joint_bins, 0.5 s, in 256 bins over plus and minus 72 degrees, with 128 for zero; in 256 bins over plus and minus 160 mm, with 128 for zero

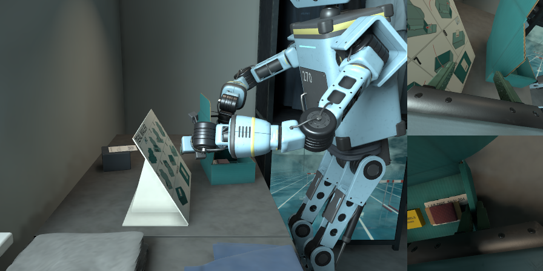R joints 71 38 -88 106 48 -75 68, 433 -154 57, 21 2 -98, 8 -100 -1, 9. L joints 58 35 -42 66 111 -71 -81, 555 182 160, 7 -88 -47, -100 -8 0, 80. Torso joints 489. Base. Camera 640 1404 540, -9 -96 -26, -100 9 1

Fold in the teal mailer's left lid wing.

128 128 128 128 128 128 128 0 116 136 129 155 124 139 141 185 128 128 128 128
